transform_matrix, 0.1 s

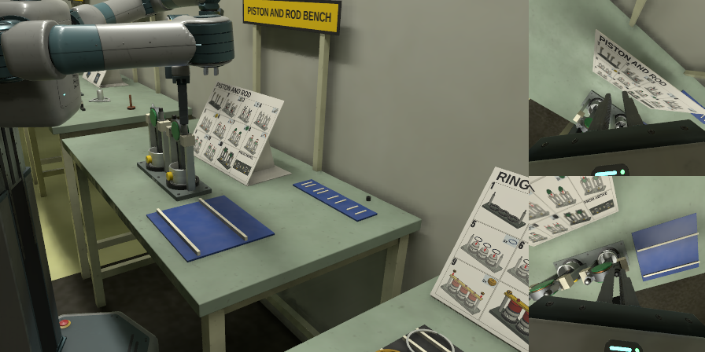R 418 80 238, 0 0 -100, 4 -100 0, 12. L 500 384 326, 0 -1 -100, 96 -29 0, 26. Base. Camera 515 -1264 604, 10 92 -38, 99 -10 1
right matrix: 0.999 0.037 -0.001 0.418 0.037 -0.999 0.001 0.080 -0.001 -0.001 -1.000 0.238; gripper: 0.012
left matrix: 0.287 0.958 0.000 0.500 0.958 -0.287 -0.007 0.384 -0.007 0.002 -1.000 0.326; gripper: 0.026
base: 0.000 0.000 0.000

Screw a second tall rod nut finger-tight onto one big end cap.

right matrix: 0.800 -0.600 -0.001 0.417 -0.600 -0.800 0.001 0.080 -0.001 0.000 -1.000 0.237; gripper: 0.000
left matrix: 0.289 0.957 0.000 0.499 0.957 -0.289 -0.007 0.384 -0.006 0.002 -1.000 0.326
